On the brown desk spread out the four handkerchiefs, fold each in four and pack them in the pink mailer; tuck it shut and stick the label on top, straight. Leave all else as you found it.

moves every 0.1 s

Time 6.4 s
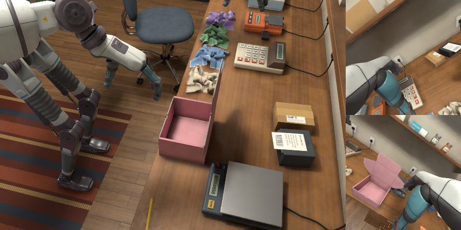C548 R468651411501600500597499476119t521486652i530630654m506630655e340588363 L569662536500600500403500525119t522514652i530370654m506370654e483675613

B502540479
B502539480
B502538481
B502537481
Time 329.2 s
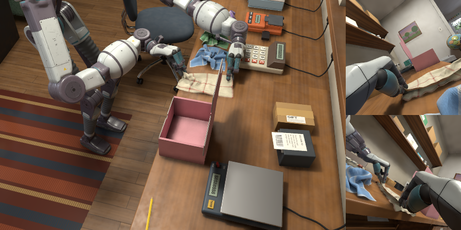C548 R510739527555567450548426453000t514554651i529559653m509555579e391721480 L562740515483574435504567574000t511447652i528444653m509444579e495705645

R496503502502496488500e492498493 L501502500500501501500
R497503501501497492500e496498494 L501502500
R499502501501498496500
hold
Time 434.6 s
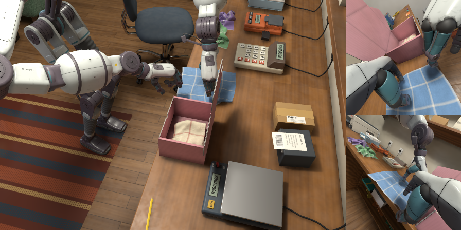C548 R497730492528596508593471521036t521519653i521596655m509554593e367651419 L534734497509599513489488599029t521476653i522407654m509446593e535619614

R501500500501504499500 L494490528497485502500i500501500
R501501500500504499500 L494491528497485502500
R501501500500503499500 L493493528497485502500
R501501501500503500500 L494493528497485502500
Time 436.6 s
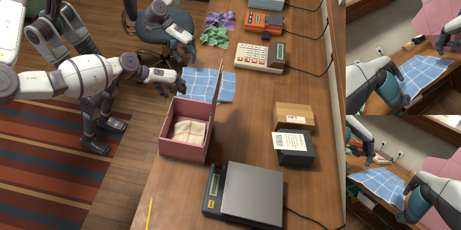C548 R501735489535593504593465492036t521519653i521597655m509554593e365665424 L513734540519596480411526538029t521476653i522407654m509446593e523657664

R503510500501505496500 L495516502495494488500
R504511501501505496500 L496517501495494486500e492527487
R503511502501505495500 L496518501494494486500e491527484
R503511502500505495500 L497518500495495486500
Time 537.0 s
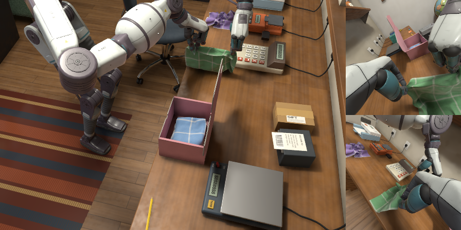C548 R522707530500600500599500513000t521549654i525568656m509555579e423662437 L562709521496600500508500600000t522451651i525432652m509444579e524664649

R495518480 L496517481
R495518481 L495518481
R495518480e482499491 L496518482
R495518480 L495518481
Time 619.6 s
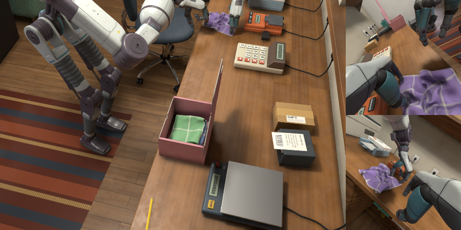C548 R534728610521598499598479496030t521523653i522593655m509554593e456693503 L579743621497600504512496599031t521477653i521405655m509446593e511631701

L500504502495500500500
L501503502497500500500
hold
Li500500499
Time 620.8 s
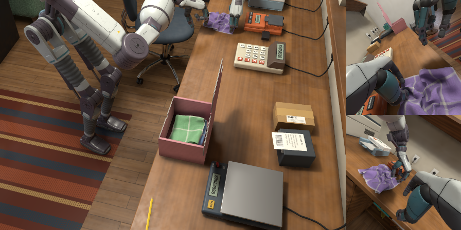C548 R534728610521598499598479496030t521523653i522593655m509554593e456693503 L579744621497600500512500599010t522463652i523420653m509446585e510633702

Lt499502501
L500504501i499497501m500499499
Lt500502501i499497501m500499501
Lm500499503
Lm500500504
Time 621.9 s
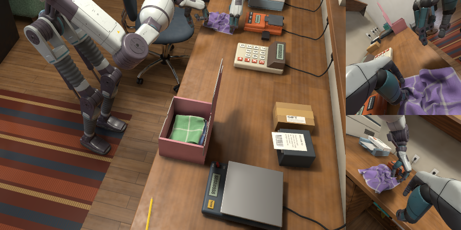C548 R534728610521598499598479496030t521523653i522593655m509554593e456693503 L579744621496600500512500599010t522463652i523419654m509446590e510633702

Lt501487496i502513497m500500496
Lt501488497i502512497m500500496
Lt501492498i501508498m500500496
Lt500495499m500500496
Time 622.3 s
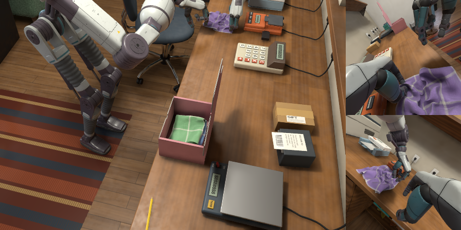C548 R534728610521598499598479496030t521523653i522593655m509554593e456693503 L579745622496600500512500599000t523452650i525430651m509446585e510633702

L500502500t500495499i500504499m500500496
L500503500t500495499m500500496
L500504500t500494499i501505499m500499497
Li501506499
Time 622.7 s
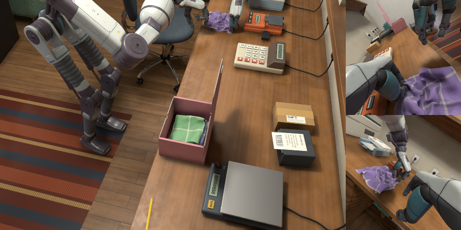C548 R534728610521598499598479496030t521523653i522593655m509554593e456693503 L579745622497600500512500599000t523451650i525430652m509445580e510633702

Lm500499499
Lt500493498i501507498
L499504500t500492498i501507498
hold
hold
L500504500t500491497i501508497
hold
hold
hold
hold
L500503500
hold
hold
hold
L500504500
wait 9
L500503500
hold
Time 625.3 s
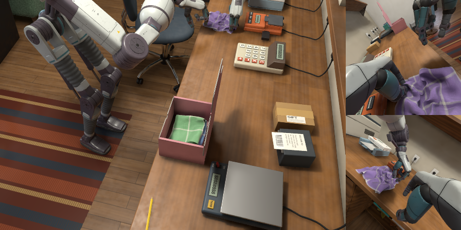C548 R534728610521598499598479496030t521523653i522593655m509554593e456693503 L579744621496600501512500599000t523451651i525431652m509444579e510633702

L500504500
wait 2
R502501503500499501500
R503501508499497503500t500505500i500496500m500500499
R505500515498494505500t500501500i500499500m499500500 L500503500
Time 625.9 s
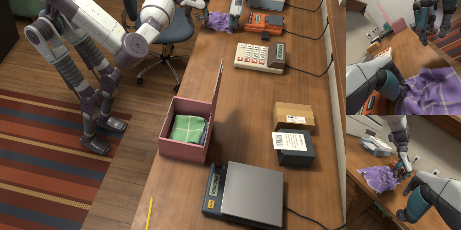C548 R534728612519598499598481498028t521524653i522592655m509554593e457693504 L579744621496600501512500599000t523451651i525431652m509444579e510633702

R507501521497492507500t500504500i500496500 L500502500
R508502526496490509500t500499500i500501500m500500501e518486522 L500501500
R509502527496489511500i500501500e519483524 L500500500
R509502525496488511500i500501500e517483524 L500499500
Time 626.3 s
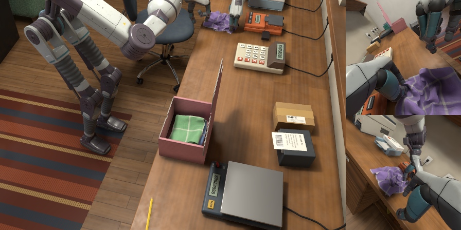C548 R537729622507600495599493512027t521526653i522591655m508554593e464687513 L579744621496600501512500599000t523451651i525431652m509444579e510633702

R507503523496487511500e515484523 L500498500
R506505521495487509500 L500497500
R506506519494487508500 L500496500
R506510518494486507500 L500496500
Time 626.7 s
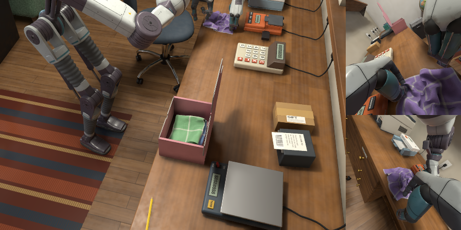C548 R539731631494599487595509531027t521525653i522592655m509554593e470681523 L579743621496600501512500599000t523451651i525431652m509444579e509632702

R506513515495486506500 L501496500
R503516510496490505500 L501497500
R502517505497493503500 L500497500
R500515502
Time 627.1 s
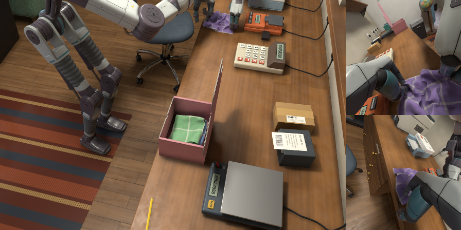C548 R541737635489597479588519544027t521525653i522592655m509554593e472678531 L579742622497600501512500599000t523451651i525431652m509444579e509632703

R500511500 L500498500
hold
R500502500 L500500500
hold
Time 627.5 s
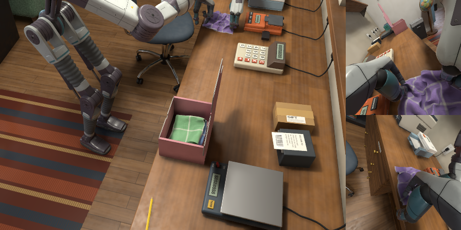C548 R541740635490597479587519545027t521525653i522592655m509554593e472680531 L579741621497600501512500599000t523451651i525431652m509444579e509632703

hold
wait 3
R500501500
R500502500
R500503500e502498500
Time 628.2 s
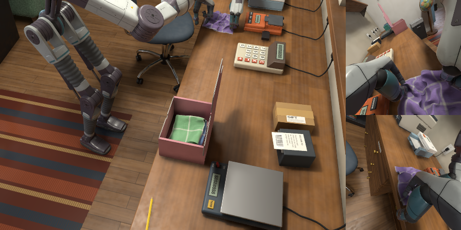C548 R541740635490597479587519545027t521525653i522591655m509554593e471680531 L579741622496600501512500599000t523451651i525431652m509444579e509632703

R500500500
Re499502501
hold
hold
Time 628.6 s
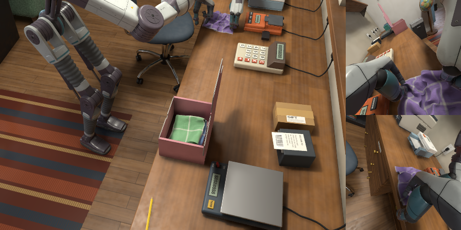C548 R541740635490597479587519545027t521525653i522591655m509554593e471680531 L579741622496600501512500599000t523451651i525431652m509444579e509632703

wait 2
R500501500
R501502501
R501503502500499501500
R502503504500498501500
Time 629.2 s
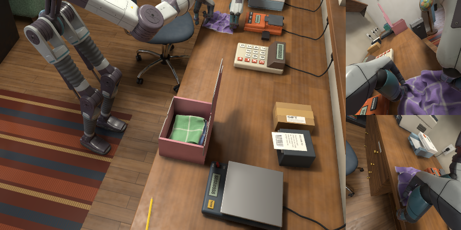C548 R541740635490597479587519546026t521525653i522590654m509554593e471680532 L579741621497600501512500599000t523451651i525431652m509444579e509632703

R503503507500496501500
R504503508500495500500i499503500
R505503508500495500500
R505502509500494501500i499505501
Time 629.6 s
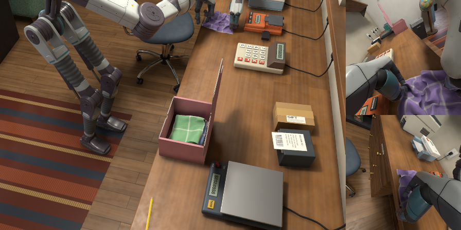C548 R543741639491597479584519551026t521525653i522588654m509554593e472679534 L579741622497600501512500599000t523451651i525431652m509444579e509632703

R505502509500494501500
R506502508500494500500i499506501
R505503508500494500500i499506501
R505503508500494500500
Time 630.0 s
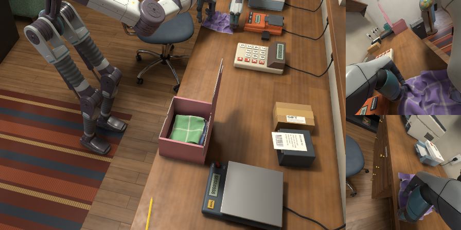C548 R545740642493597478579519558026t521525653i522590655m509554593e473677538 L579741621497600501512500599000t523451651i525431652m509444579e509632703

R505503507500495501500i499506501
R505503506500495501500
R503503505i499507500
R502504503500498500500
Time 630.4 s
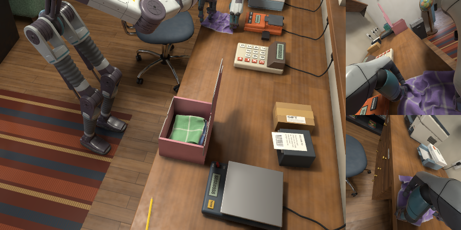C548 R547740645494597478575519563027t521525653i522591655m509554593e473676540 L579741621497600501512500599000t523451651i525431652m509444579e509632703

hold
hold
hold
R500501499499499501500i499506501
R500499498
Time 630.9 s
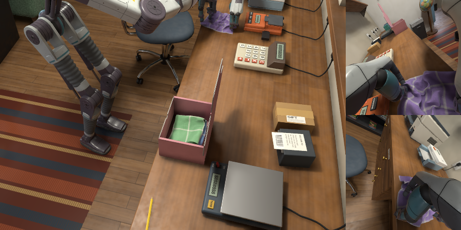C548 R547740645495597478575519564028t521525653i522592654m509554593e474676540 L579741621497600501512500599000t523451651i525431652m509444579e509632703

R500496497500497500500
R499493495501496499500
R498493491504494498500t500501500i500498500
R497495488506492498500t501505500i501492499m500500498e499503472
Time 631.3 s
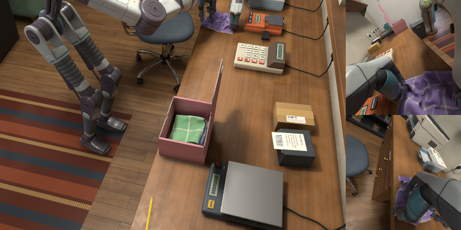C548 R546738643498598479571516568030t521525653i521596655m509554593e474676536 L579741622496600500512500599000t523451651i525431652m509444579e509632703

R497498485507491498500t501510499i502487498m500499496
R497499485507491498500t500498500i500498500m500500501
R497504486507491499500m500500502
R498507488507492499500
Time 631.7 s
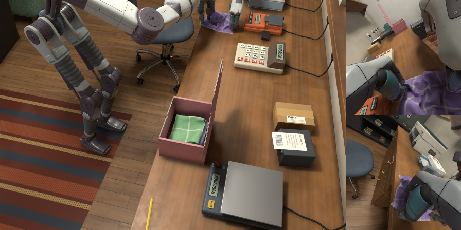C548 R545738637503599489562507578024t521527653i522590655m509554593e471679523 L579741621496600501512500599000t523451651i525431652m509444579e509632703

R499510492506494499500i500501500
R500512496504497499500
R500509500
R500506500
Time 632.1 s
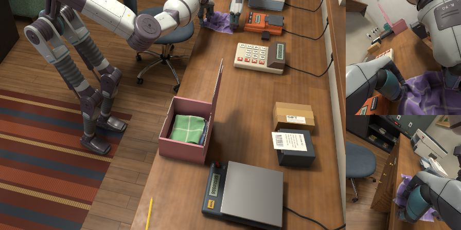C548 R545742635505600495557501582027t521525653i522591655m509554593e469682519 L579741621496600501512500599000t523451651i525431652m509444579e509632703

hold
R500503499
hold
hold
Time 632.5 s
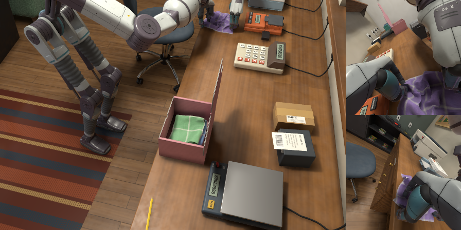C548 R545742635506600496557500582027t521525653i522591655m509554593e468683519 L579741622496600501512500599000t523451651i525431652m509444579e509632703

Ri500501500
hold
hold
R500503500
hold
R500504500
hold
R500503499
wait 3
R500503499501499500500i499502500
R500503499502499499500
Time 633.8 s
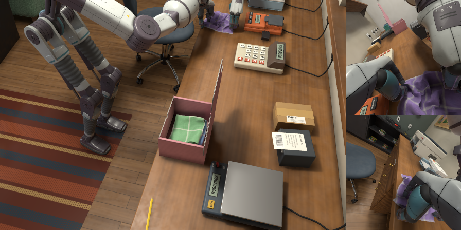C548 R545742635506600497557499582027t522525653i522592654m509554593e468683518 L579741622496600501512500599000t523451651i525431652m509444579e509632703

hold
R499504500i500499500
hold
R500503500
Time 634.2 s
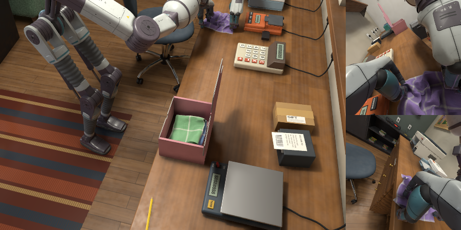C548 R545742635506600498557498582027t521525653i522592655m509554593e468683517 L579741622497600501512500599000t523451651i525431652m509444579e509632703

R500503500
hold
hold
Rt500499501
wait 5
R500503500500500500500
hold
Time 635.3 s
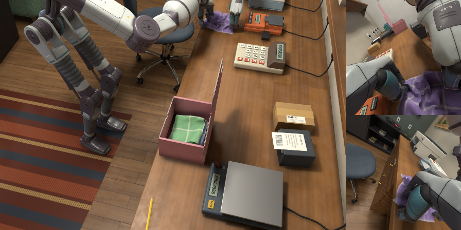C548 R545742635506600497557499582027t521525654i522592655m509554593e468683518 L579741622496600501512500599000t523451651i525431652m509444579e509632703

Rt500498500
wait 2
Rt500504500i500497500
Rt500505500i500496500
Rt500505500i500496500
Rt500506499i500496500
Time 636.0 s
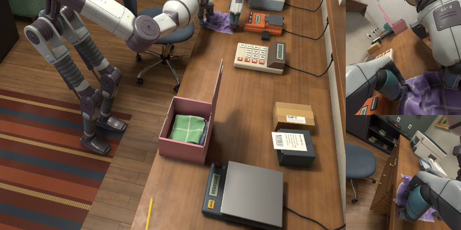C548 R545742635506600497557499582024t521526654i522588655m509554593e468683518 L579741621497600501512500599000t523451651i525431652m509444579e509632703

Rt500506499i500496500
Rt500506500i500496500
R500503500i500495500
Rt500504500
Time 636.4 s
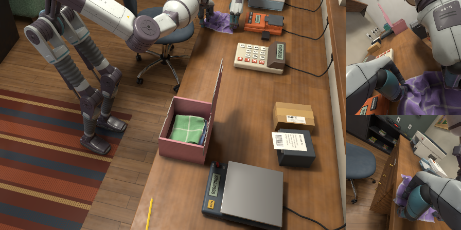C548 R545742635506600497557499582017t521531654i523584655m509554593e468683518 L579741622497600501512500599000t523451651i525431652m509444579e509632703

Rt501506500i501495500
Ri501495500
Rt500506499i500495500
Rt500507499i500495500
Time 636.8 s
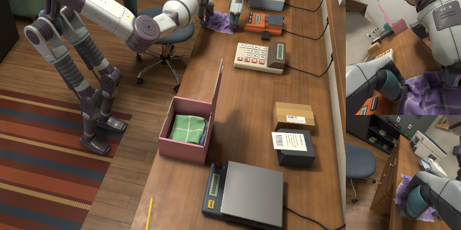C548 R545742635506600497557499582012t521534654i524578655m509554593e468683518 L579741621497600501512500599000t523451651i525431652m509444579e509632703

Ri500495500
Rt500504500i500495500
Rt500504500i501495500
Rt500504500i501494500
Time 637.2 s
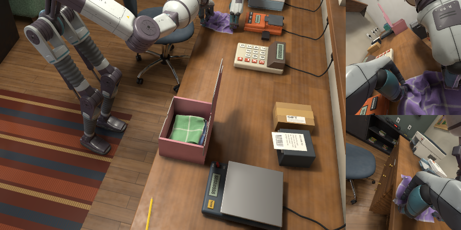C548 R545742635507600498557498582003t521541653i524574656m509554593e468683518 L579741622496600501512500599000t523451651i525431652m509444579e509632703

Rt500504500i501492499
Rt500504500i501491499
Rt500504500i501492499
Rt500504500i501492498
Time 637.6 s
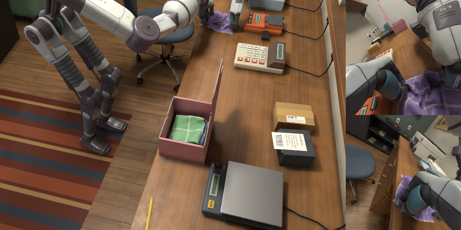C548 R545742635507600498557498582000t521545653i524568656m509554593e468684517 L579741622496600501512500599000t523451651i525431652m509444579e509632703

Rt500504500i501493498
Rt500502500i500498499
Rt500506498i501492497m500500499
Rt501512496i502485495m500500496
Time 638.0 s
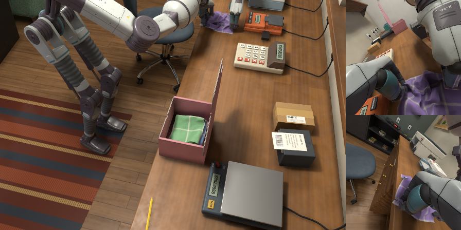C548 R545742635507600498557498582000t521547653i525567656m509554593e468683517 L579741622497600501512500599000t523451651i525431652m509444579e509632703

Rt502516494i504480493
Rm500500496
Ri503481493m500500496
R499503500m500500496
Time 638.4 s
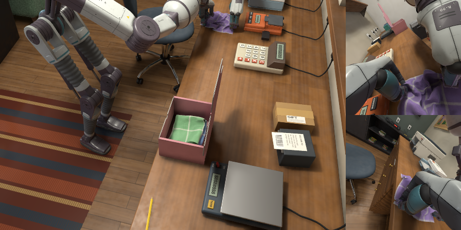C548 R545742635507600498557498582000t523546653i527566656m509554587e468683517 L579741621496600501512500599000t523451651i525431652m509444579e509632703

Rm500500496
Rm500500496
Rm500500496
R500504500m500500496
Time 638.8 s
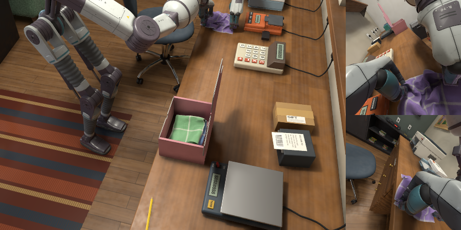C548 R545742635506600498556498582000t522546653i526565655m509554582e468683518 L579741622497600501512500599000t523451651i525431652m509444579e509632703

Rm500501497
hold
R500503499m500501499
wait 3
R500504500
hold
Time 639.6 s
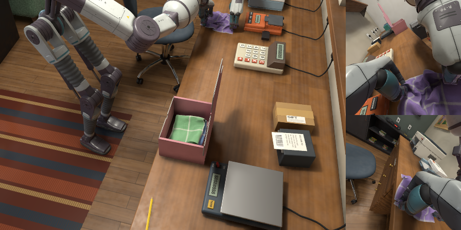C548 R545742635506600498556498582000t522546653i526565655m509556579e468683518 L579741621497600501512500599000t523451651i525431652m509444579e509632703

hold
R500503499
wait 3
R500504500
hold
hold
R500500499 L501497500
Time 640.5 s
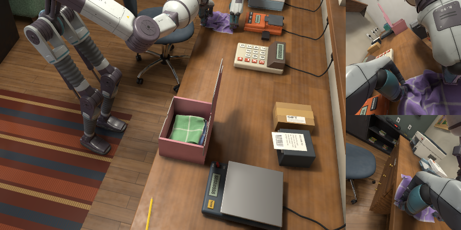C548 R545742635506600498556498583000t522546653i526565655m509556579e468683518 L579741621496600501512500599000t523451651i525431652m509444579e509632703

R499495498499501500500 L501493499
R499486496 L501485498
R499477494499502500500e506489492 L500479496500499500500
R499471491e513475485 L501473494
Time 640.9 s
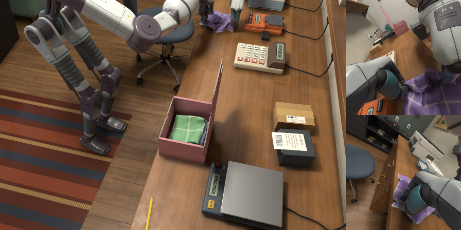C548 R545735633506600496558499581000t522546653i526565655m509556579e469681515 L579734620497600501511500599000t523451651i525431652m509444579e508630704

R498468490499502501500e514470483 L501471492500499500500
R498468488499502501500e510477483 L501471490
R497469487500502501500e505485484 L500471490499499501500
R497470485500503501500e506482481 L500471488
